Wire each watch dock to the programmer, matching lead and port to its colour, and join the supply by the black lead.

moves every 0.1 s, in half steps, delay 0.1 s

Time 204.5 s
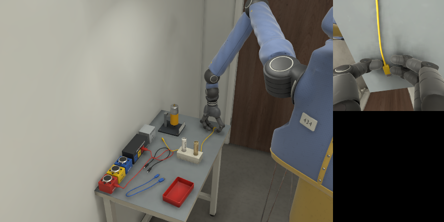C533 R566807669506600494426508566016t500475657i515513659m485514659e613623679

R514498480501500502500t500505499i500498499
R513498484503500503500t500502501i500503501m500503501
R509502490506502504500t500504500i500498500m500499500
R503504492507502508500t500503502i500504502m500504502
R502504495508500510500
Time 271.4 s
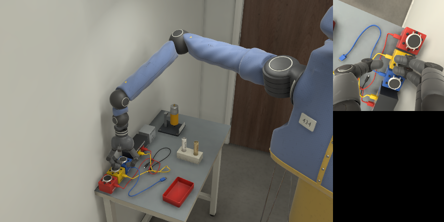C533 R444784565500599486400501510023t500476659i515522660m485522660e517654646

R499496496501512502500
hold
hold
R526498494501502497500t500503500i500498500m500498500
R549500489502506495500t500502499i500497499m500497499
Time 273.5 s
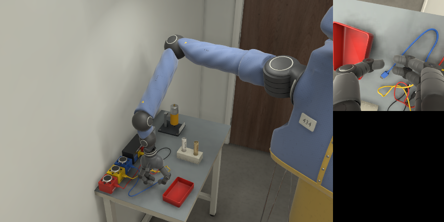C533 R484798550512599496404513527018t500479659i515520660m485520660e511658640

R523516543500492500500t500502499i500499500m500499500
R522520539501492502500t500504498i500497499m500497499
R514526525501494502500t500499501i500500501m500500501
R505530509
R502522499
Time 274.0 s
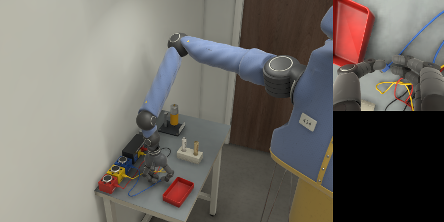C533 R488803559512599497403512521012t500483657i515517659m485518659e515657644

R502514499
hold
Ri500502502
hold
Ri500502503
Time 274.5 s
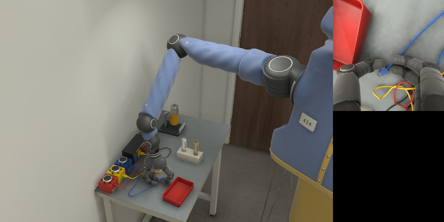C533 R488807560511599497403512520014t500481659i515517658m485518660e514658643

Rt500504500i500498502m500496500
Rt500505500i500497502m500495500
Rt500505500m500495500
Rt500504500i500502502m500495500
Rt500504500m500495500
Rt500504500m500495500
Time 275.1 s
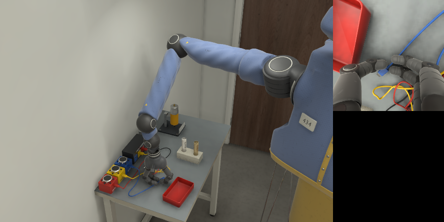C533 R488807560511599497403511520005t500486659i515515659m485513660e515658643

Rt500504500m500500499
Rt500504500
Rt500504500
Rt500504500
Rt500499500
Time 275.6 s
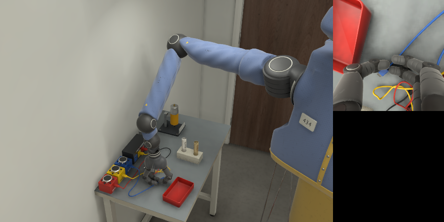C533 R488807560511599497403511520000t500492659i515516658m485511660e515658643

Rt500502497i500498500m500496498
Rt500506495i500495499m500492497
Rt500509494i500493498m500491496
Rt500506496i500495499m500494497
Rt500503498i500497500m500496498
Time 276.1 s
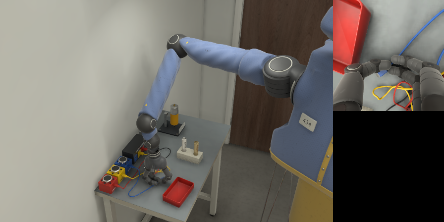C533 R488807560511599497403511520000t500495657i515515658m485510659e514658643

Rt500500499i500499501m500498499
hold
hold
R508496499
R508490499
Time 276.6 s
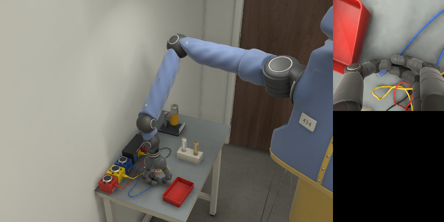C533 R488807560511599497403511520000t500494657i515515658m485509659e514658643

R506482500
R502474499t500501500
R502464499
R502460499
R502474499
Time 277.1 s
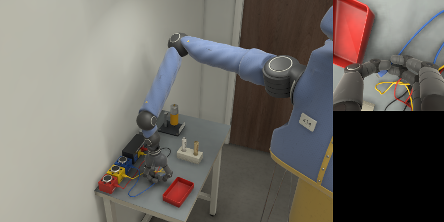C533 R488802560512599497403512520000t500494657i515514659m485509659e516657645

R502490499
hold
hold
R499480513499492498500
R495466526499482498500
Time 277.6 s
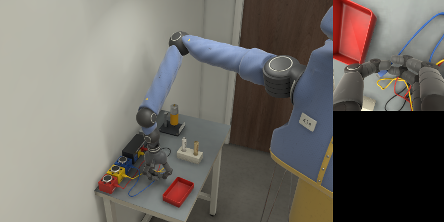C533 R488800560512599497403512520000t500494657i515514659m485509659e517656645

R495466530499466496500
R495476526497452493500
R494484524497446493500
R493488526497444493500
R494490528499444492500
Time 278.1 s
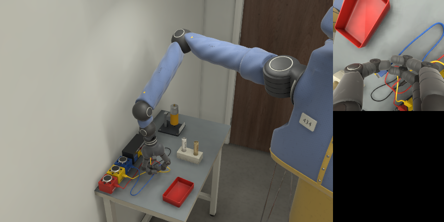C533 R486793567517599500402516486000t500494657i515514659m485509659e520654648

R494492528501444491500
R494494528501444491500
R493496526501442491500
R494496528503442492500
R494498528504444494500
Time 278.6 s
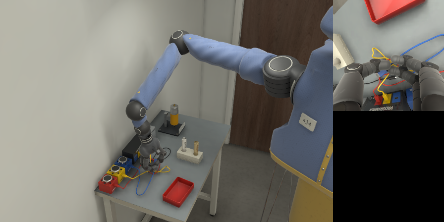C533 R484792575523597509425523438000t500494657i515514659m485509659e517655646

R496498527504444494500
R496498527506444493500
R495498526506444493500
R495500526506444493500
R496502527507444495500
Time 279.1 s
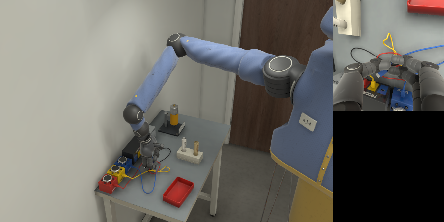C533 R481792583520595524469529410000t500494657i515514659m485509659e514657642

R496504527509444496500
R498508527509444496500e489500494
R497512525507446497500
R494516528506454498500
R498518527504474500500
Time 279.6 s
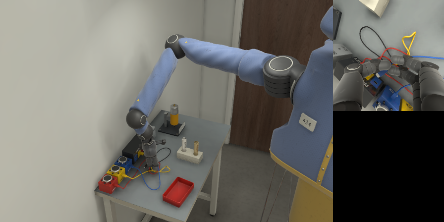C533 R479794590510593536512535407000t500494657i515514659m485509659e512658641

R500512517503490501500
hold
hold
hold
hold
hold
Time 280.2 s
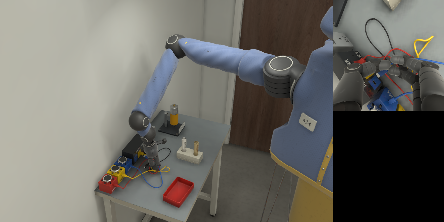C533 R478797594504592540529537412000t500494657i515514659m485509659e513658641

hold
R486500501
R470504501
R470506501
R479502502
R490498502
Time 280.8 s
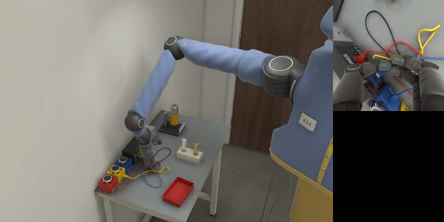C533 R473799595504592539529537412000t500494657i515514659m485509659e511659639

hold
hold
hold
hold
hold
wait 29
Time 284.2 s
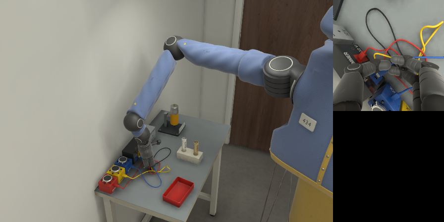C533 R471799595504592539529537412000t500494657i515514659m485509659e511659639

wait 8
R501494502505494502500
R497490503508490505500
R496494501506492504500
R496500501
R497504503
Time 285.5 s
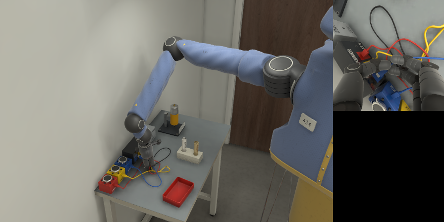C533 R470798596500590543533541415000t500494657i515514659m485509659e510659638

R497504503
R496504501
R498502501
R498500501
R501500502
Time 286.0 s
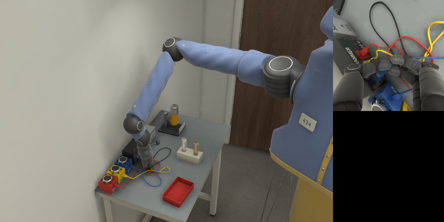C533 R469800596500590543533541415000t500494657i515514659m485509659e509660637

hold
R503498501
hold
hold
hold
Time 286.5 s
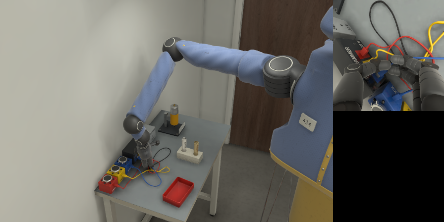C533 R468801596500590543533541415000t500494657i515514659m485509659e509660637

R500498500
R500500500
hold
hold
hold
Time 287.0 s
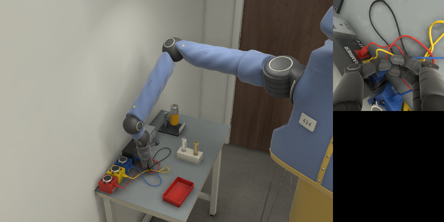C533 R468801596500590543533541415000t500494657i515514659m485509659e509660637

R500498500
R498500501
hold
hold
hold
R503498501
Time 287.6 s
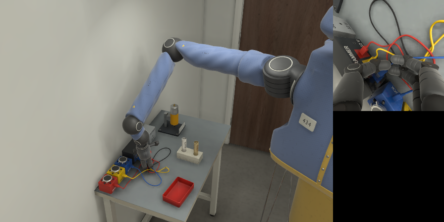C533 R467801597500590543533541415000t500494657i515514659m485509659e509660637

R501500502
hold
hold
hold
R502494499499500496500
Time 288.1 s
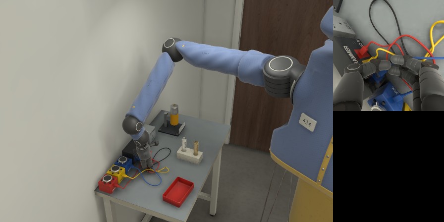C533 R467802597500590543533541415000t500494657i515514659m485509659e509660637

R502492499496500491500
R502492499496500489500
R500492500496500491500
R500492500496500491500
R503494501497500493500
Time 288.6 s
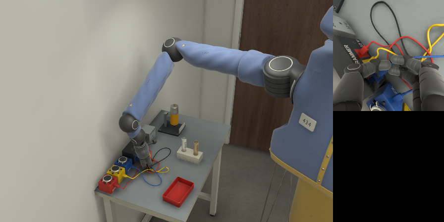C533 R467801597507591540536535414000t500494657i515514659m485510659e509660637

R501496502499500496500
hold
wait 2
R500496500
R498496501
R498496501
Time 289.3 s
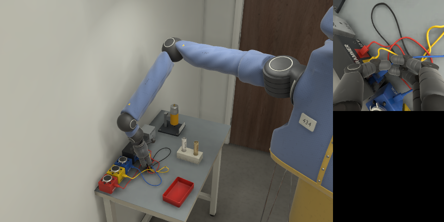C533 R467801597510591539537533413000t500494657i515514659m485510659e509660637

R496496501501502502500
R496496501502504506500
R496496501503506507500
R496496501502506506500
R496496501502504506500
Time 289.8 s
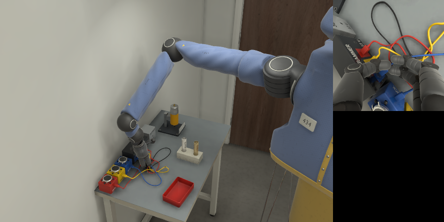C533 R466800597508591540534535413000t500495658i515514659m485511659e509660637

hold
hold
hold
hold
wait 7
R497496503501504504500
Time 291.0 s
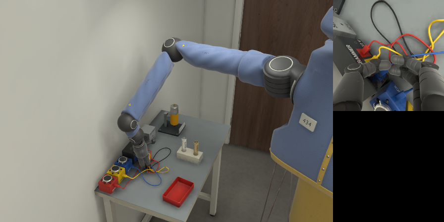C533 R466800597507591541532537413000t500495658i515514659m485511659e508660637

R495496504500504506500
R495498504501504508500
R493498505501506508500
R491498505503506507500
R492496507502506506500
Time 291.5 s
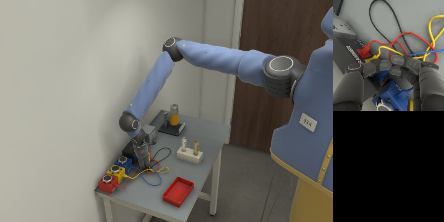C533 R465800598503591542527539412000t500496657i515514659m485512660e509660637

R492498507
R494498507
R493496505
R493496505t500501499i500499500m500494499
hold
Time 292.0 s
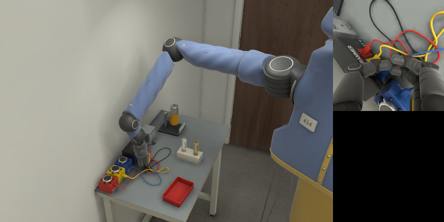C533 R464800598502591542525540412000t500496657i515515659m485513660e509660637

R493498503
R493500505501502502500t500502498i500498499m500492498
hold
R494500507
R494498507t500503498i500497499m500491497
hold
R493498505t500504497
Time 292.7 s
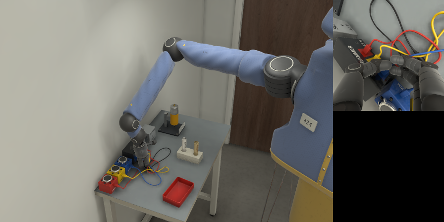C533 R464800598501591542525541412000t500496657i515512658m485513660e509660637

hold
Rt500505496i500497499m500489496
hold
Rt500506496m500488496
hold
R491498505499504503500t500507495i500497498m500487495
hold
R491498504
hold
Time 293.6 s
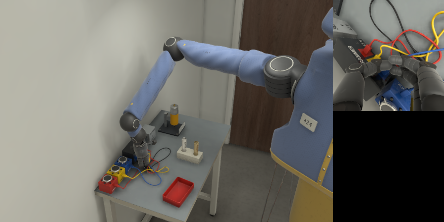C533 R464800598501591542525540412000t500497657i515509657m485514660e510660638

Rt500504497i500500501m500488497
R491500505t500502498i500502501m500490497
Rt500500499i500503502m500492499
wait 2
R493498503t500498500i500503501m500494498
R496498501t500492501i500505501m500499499
R498498501500504500500t500484503i500508502m500505500
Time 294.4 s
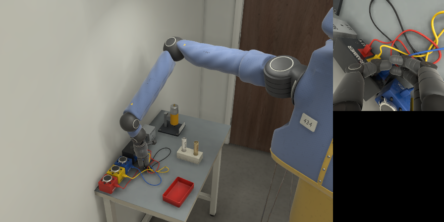C533 R464800598501591542525540412000t500496657i515512658m485513660e510660638

R503498501t500483502i500508502m500507500
R506498498t500484502i500507502m500507501
R507496497t500489500i500506501m500505500
R507490497t500492501i500505501m500502500
R507486497i500504501
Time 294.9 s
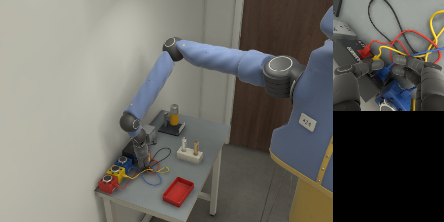C533 R465800598501591542523541412022t500477658i515520660m485521660e509660638

R511478496m500499500
R512472493498500501500t500503500i500499500
R511466489491502504500t500504500
R509466486485504506500i500498500
R509466484481506505500
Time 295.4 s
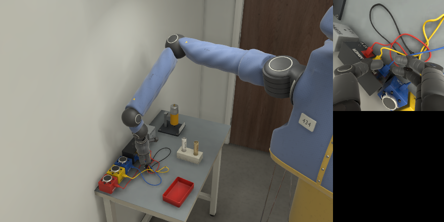C533 R466795597500592539522538410023t500476659i515522660m485521660e513658641

R507468484481504505500i500499500
R504478488487502505500
Rt500501499
hold
hold
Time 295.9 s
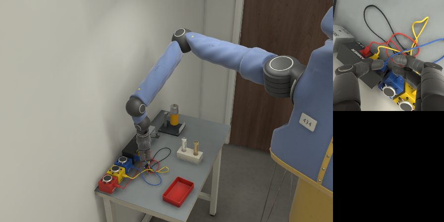C533 R467789593498596528518528406020t500478659i515521660m485521660e520653648

hold
hold
R505496502
hold
hold
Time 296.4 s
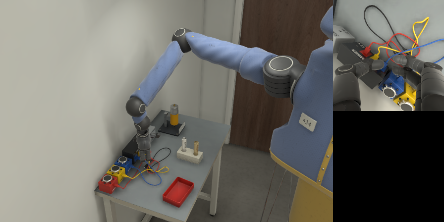C533 R468789594498596528518528406020t500478658i515521660m485521660e521653649

hold
R498498479498502501500t500501500i500499500m500499500
R491498456496502501500t500504498i500496498m500496498
R481498441496502501500t500501499i500499499m500499499
R476498432496502501500t500504498i500496498m500496498
R468500424497502503500t500500501i500499500m500500501
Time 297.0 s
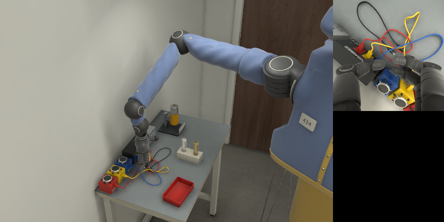C533 R465790586497597526517526405015t500480657i515518659m485518659e517655645

R463504422t500504499i500497499m500497499e445514446
R459510428t500498501i500502501m500501501e445514442
R456514431498500501500t500499501i500501501
R468528452
R479536474
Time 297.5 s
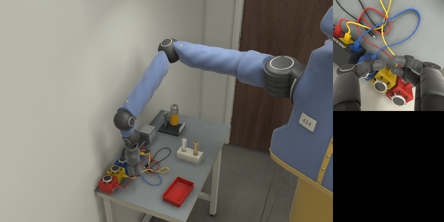C533 R455792566497597524516524404014t500481658i515518659m485517659e503660630

R492534490
R499528498
R503516501
hold
hold
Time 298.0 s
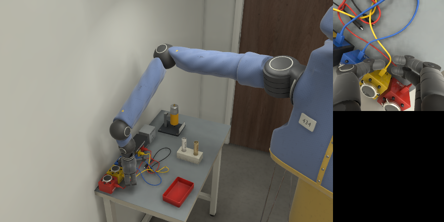C533 R451801563497597524516524404015t500481658i515518660m485518659e499663625

hold
hold
hold
R501496497
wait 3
Rt500505501i500496501m500496501
hold
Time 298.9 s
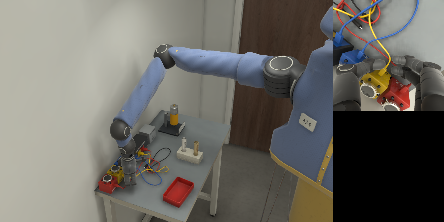C533 R451801562496597524516524404014t500481658i515518660m485518660e499663625

Rt500505500i500495500m500495500
Rt500504500i500495500m500495500
Rt500504500i500495500m500495500
Ri500495500m500495500
Rt500504500i500495500m500495500
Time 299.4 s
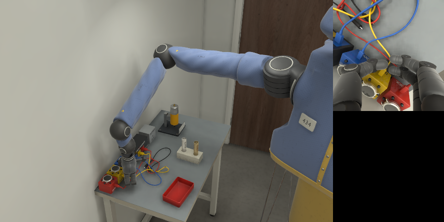C533 R451801562496597524516524404000t500488659i515511660m485511660e499663625

Rt500499500i500494500m500495500
Ri500494500m500495500
Rt500503498i500497498m500498499
Rt500505497m500498498
Rt500505498i500499498
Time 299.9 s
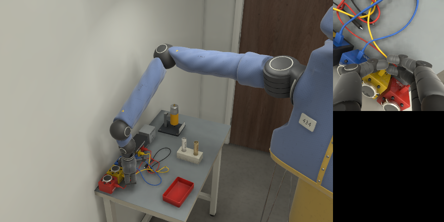C533 R451801562496597524516524404000t500489659i515505661m485505660e499663625

R501496502
R499496503
R496496501
R493496503i500498499
R491496505
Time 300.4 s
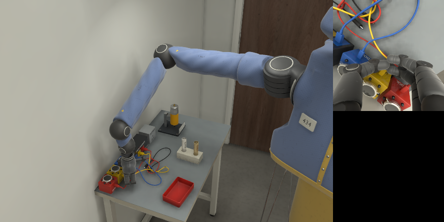C533 R451801562497597524516524404000t500491658i515505660m485507660e499663625

R491498505
R491498505
R490496506
R490496506t500502499
R488498507m500494498
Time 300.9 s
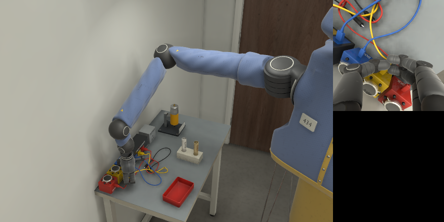C533 R450801563496597524517524404000t500493657i515505660m485509660e499663625

Rt500502499
R485498506i500497498
Rt500503498m500492497
R484498504
R484500504t500503498i500496498
R485502506
Rt500504497i500495497m500490496
